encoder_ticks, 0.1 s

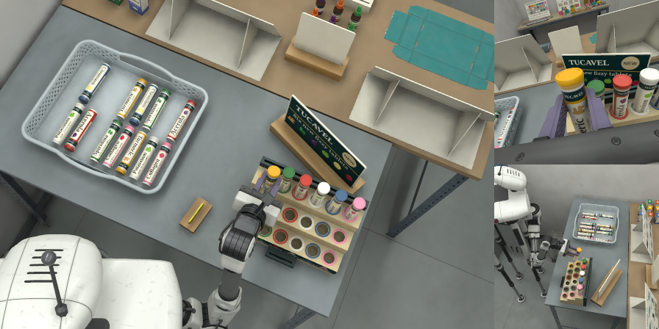R joints 106 47 -30 132 -118 91 5, 498 -424 1149, 84 -40 -37, -43 -90 0, 28. Torso joints 646. Base. Camera 7 -262 2494, 37 -7 -93, -1 -100 7
3259,2580,1709,3547,704,3080,2109,28,646,0,0,2048

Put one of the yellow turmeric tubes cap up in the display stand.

3265,2556,1696,3549,673,3068,2091,0,646,0,0,2048
